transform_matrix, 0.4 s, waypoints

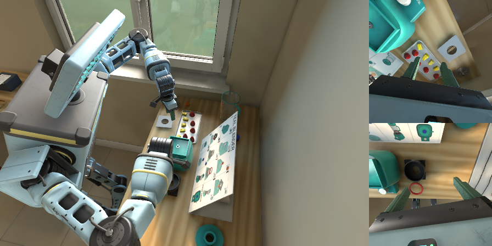R 400 -166 197, 0 0 -100, 0 -100 0, 110. L 424 230 162, 9 3 -100, -42 91 -1, 52. Base. Camera 447 -607 1005, 4 68 -74, 100 -5 1
right matrix: 1.000 -0.001 0.001 0.400 -0.001 -1.000 0.001 -0.166 0.001 -0.001 -1.000 0.197; gripper: 0.110
left matrix: -0.903 -0.419 0.089 0.424 -0.418 0.908 0.035 0.230 -0.096 -0.006 -0.995 0.162; gripper: 0.052
base: 0.000 0.000 0.000

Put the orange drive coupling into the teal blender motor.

right matrix: 1.000 -0.001 0.001 0.400 -0.001 -1.000 0.000 -0.166 0.001 0.000 -1.000 0.197
left matrix: -0.713 -0.690 0.120 0.482 -0.682 0.723 0.106 0.362 -0.160 -0.006 -0.987 0.121
